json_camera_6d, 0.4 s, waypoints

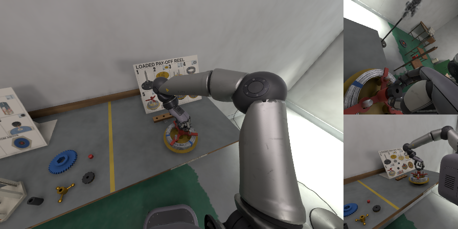R 46 51 524, 0 68 73, 79 45 -41, 25, tips 12 20 104, 20 58 105, 5 58 105, -8 36 46. Base. Head -7 47. Camera 550, 0 -68 -73
{"arm": {"position": [0.046, 0.051, 0.524], "rotation": [0.610, -0.580, 0.540, 0.792, 0.449, -0.413], "gripper": 0.025, "thumb": [0.012, 0.020, 0.104], "index": [0.020, 0.058, 0.105], "middle": [0.005, 0.058, 0.105], "ring": [-0.008, 0.036, 0.046]}, "base": [0.000, 0.000, 0.000], "head": [-0.120, 0.820]}

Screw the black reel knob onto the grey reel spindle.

{"arm": {"position": [0.046, 0.051, 0.525], "rotation": [0.988, 0.111, -0.108, -0.155, 0.726, -0.670], "gripper": 0.010, "thumb": [0.017, 0.047, 0.095], "index": [0.018, 0.044, 0.101], "middle": [0.005, 0.046, 0.101], "ring": [-0.008, 0.036, 0.046]}, "base": [0.000, 0.000, 0.000], "head": [-0.120, 0.820]}
